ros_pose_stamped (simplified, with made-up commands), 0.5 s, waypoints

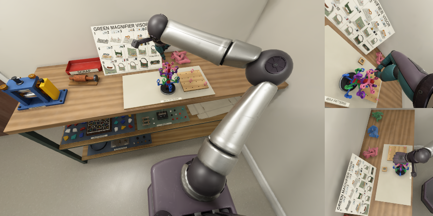R 617 58 238, 8 -28 -96, 100 7 6, 0, tips 15 38 125, 18 47 124, 6 45 63, -10 43 56, -22 42 51. Base. Camera 14 144 642, 57 -8 -82, -13 -99 0
pose: {position: {x: 0.6174, y: 0.0580, z: 0.2377}, orientation: {x: 0.677, y: 0.721, z: -0.075, w: 0.126}}
gripper: {position: 0.0000}
thumb: {thumb_x: 0.0145, thumb_y: 0.0382, thumb_z: 0.1250}
index: {index_x: 0.0183, index_y: 0.0470, index_z: 0.1242}
middle: {middle_x: 0.0061, middle_y: 0.0449, middle_z: 0.0631}
ring: {ring_x: -0.0098, ring_y: 0.0428, ring_z: 0.0557}
little: {little_x: -0.0218, little_y: 0.0418, little_z: 0.0509}
base: {forward: 0.0000, left: 0.0000, turn_left: 0.000}

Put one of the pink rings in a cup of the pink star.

pose: {position: {x: 0.6209, y: 0.0578, z: 0.2291}, orientation: {x: 0.674, y: 0.723, z: -0.100, w: 0.115}}
gripper: {position: 0.0003}
thumb: {thumb_x: 0.0161, thumb_y: 0.0516, thumb_z: 0.1208}
index: {index_x: 0.0191, index_y: 0.0394, index_z: 0.1210}
middle: {middle_x: 0.0061, middle_y: 0.0450, middle_z: 0.0631}
ring: {ring_x: -0.0107, ring_y: 0.0425, ring_z: 0.0558}
little: {little_x: -0.0214, little_y: 0.0417, little_z: 0.0516}
base: {forward: -0.0001, left: 0.0000, turn_left: 0.000}
